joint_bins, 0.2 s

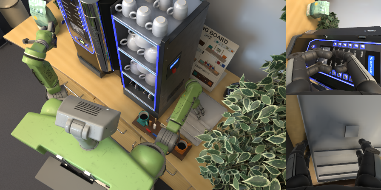R joints 1 11 52 42 127 131 -126, 587 -229 23, 1 -10 -99, -24 -97 9, 126, tips 18 -75 146, 18 75 146, -18 74 147, -18 -75 146. L joints 54 13 78 91 139 156 -71, 420 494 519, 80 43 -41, 40 11 91, 0, tips 0 0 147, 18 -11 108, -18 -11 108, -18 11 108. Torso joints 705. Base. Camera -109 -300 1493, 39 23 -89, 47 -88 -2

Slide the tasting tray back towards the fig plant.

136 124 131 129 129 127 119 255 128 128 128 128 128 128 128 128 128 128 128 128 128 128 128 128 128 128 128 0 128 128 128 128 128 128 128 128 128 128 128 128 128 128 128 128
